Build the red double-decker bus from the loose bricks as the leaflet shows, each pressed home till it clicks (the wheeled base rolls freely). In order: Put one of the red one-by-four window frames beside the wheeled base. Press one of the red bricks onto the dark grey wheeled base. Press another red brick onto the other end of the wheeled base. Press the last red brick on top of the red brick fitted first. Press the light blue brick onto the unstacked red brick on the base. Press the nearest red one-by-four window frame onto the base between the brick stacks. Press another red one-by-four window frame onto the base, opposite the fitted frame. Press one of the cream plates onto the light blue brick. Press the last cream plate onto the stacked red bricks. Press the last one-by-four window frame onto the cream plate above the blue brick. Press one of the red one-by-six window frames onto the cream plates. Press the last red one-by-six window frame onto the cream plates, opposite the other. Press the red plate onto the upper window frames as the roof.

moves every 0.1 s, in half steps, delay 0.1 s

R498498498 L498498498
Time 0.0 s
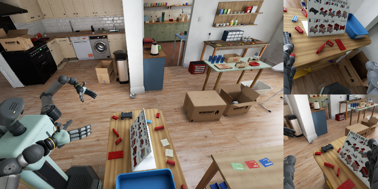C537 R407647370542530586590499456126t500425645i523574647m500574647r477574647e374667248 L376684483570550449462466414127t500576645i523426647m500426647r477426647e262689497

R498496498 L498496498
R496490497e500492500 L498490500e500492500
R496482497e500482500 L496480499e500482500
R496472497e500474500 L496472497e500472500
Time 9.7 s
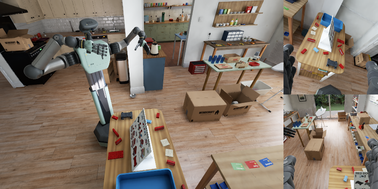C537 R431578498594530517518499402126t500425645i523574647m500574647r477574647e313598452 L503614589501550413408466480127t500576645i523426647m500426647r477426647e448620690

B508532488
B509536486
B510540485
B511543484
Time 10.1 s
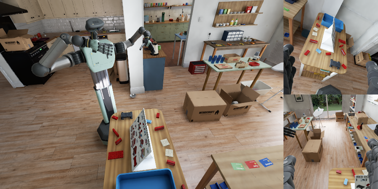C537 R441578501594530514515499401126t500425645i523574647m500574647r477574647e322598459 L516614589498550413407466483127t500576645i523426647m500426647r477426647e465620692

B512547482
B513550481
B514553480
B515556479
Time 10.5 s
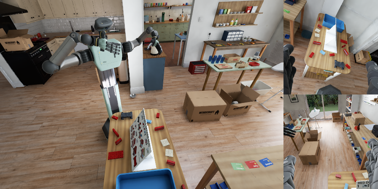C537 R456578505595530509509499400126t500425645i523574647m500574647r477574647e334598469 L536614589493550414407466488127t500576645i523426647m500426647r477426647e490620694

B516558478
B516561477
B517562476
B517564475
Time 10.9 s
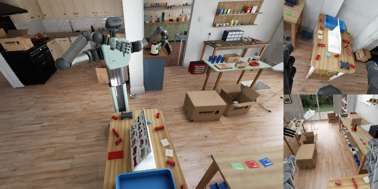C537 R475578508595530502503499400126t500425645i523574647m500574647r477574647e351598481 L561614587487550414406466494127t500576645i523426647m500426647r477426647e521620695

B518566475
B518567475
B518567474
B518569473
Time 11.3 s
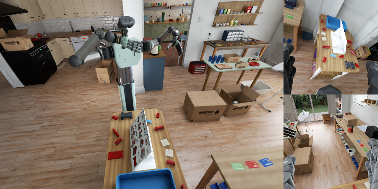C537 R497578510595530495495499400126t500425645i523574647m500574647r477574647e371598493 L588614583481550415406466502127t500576645i523426647m500426647r477426647e557619693

B518568474
B518568475
B518567475
B518566475
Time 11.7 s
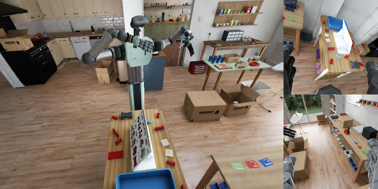C537 R520578511595530488487499401126t500425645i523574647m500574647r477574647e393598504 L617614576474550417406466509127t500576645i523426647m500426647r477426647e594619688

B518565475
B517564475
B517563475
B516561477
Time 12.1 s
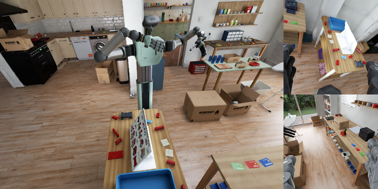C537 R542578510593530480480499402126t500425645i523574647m500574647r477574647e414598512 L643614567468550419407466516127t500576645i523426647m500426647r477426647e629620681

B516558478
B515556479
B514554479
B513551481
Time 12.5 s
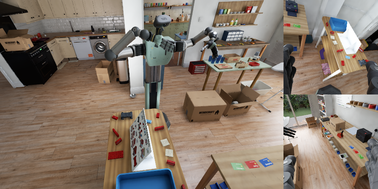C537 R562578508592530474473499404126t500425645i523574647m500574647r477574647e434598519 L666614558462550422409466523127t500576645i523426647m500426647r477426647e660620672

B512547482
B512544483
B511540484
B509536487
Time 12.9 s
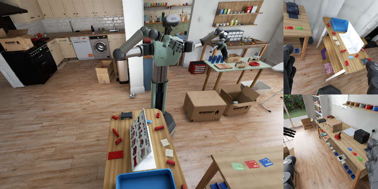C537 R577578505590530469468499405126t500425645i523574647m500574647r477574647e451598523 L685614549458550424410466528127t500576645i523426647m500426647r477426647e685620664

B508533488
B507528489
B506524490
B505520493
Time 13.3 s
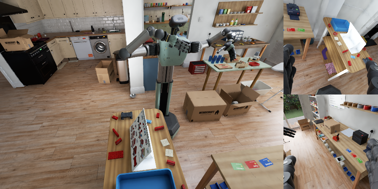C537 R588578502589530465464499407126t500425645i523574647m500574647r477574647e462598525 L697614542455550426411466531127t500576645i523426647m500426647r477426647e702620657

B504515495
B503511496
B501506497
B501503497
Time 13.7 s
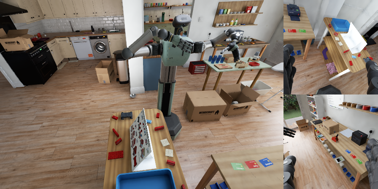C537 R593578501588530464462499407126t500425645i523574647m500574647r477574647e468598526 L703614539454550427412466533127t500576645i523426647m500426647r477426647e710620653

B504504492
B510509482
B517515469
B523520459
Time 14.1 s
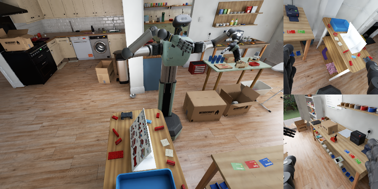C537 R591577500587529461460499409126t500425645i523574647m500574647r477574647e468598528 L702614535452550428413467535127t500576645i523426647m500426647r477426647e713620648

B529525449
B533529441
B537531434
B540532429
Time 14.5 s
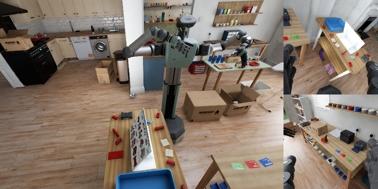C537 R587578488580530449446499416126t500425645i523574647m500574647r477574647e468598535 L701614506441550436419466548127t500576645i523426647m500426647r477426647e729620617

B543534423
B543536422
B544536422
B543535424
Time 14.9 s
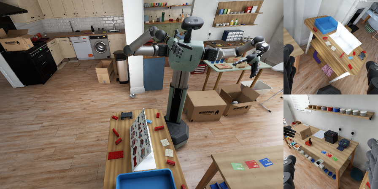C537 R574578473567530432429499430126t500425645i523574647m500574647r477574647e470598545 L690614465428550451432466565127t500576645i523426647m500426647r477426647e742620567

B541534426
B538532431
L496496509 B535529437
B531526444
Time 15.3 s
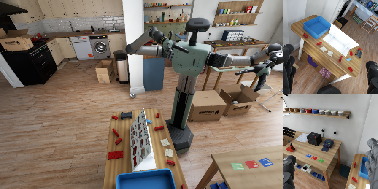C537 R560578461550530419415499447126t500425645i523574647m500574647r477574647e474598555 L671615427419550468448466578127t500576645i523426647m500426647r477426647e744620516

B526522453
B520517463
B513512475
B507507487
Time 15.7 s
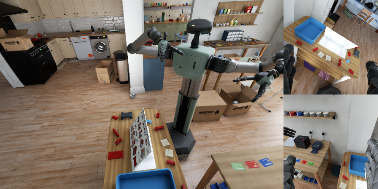C537 R549578455538530412408500460126t500425645i523574647m500574647r477574647e477598561 L654615405416550480460466585127t500576645i523426647m500426647r477426647e739620483

hold
B500500499
B500501498
B502502496
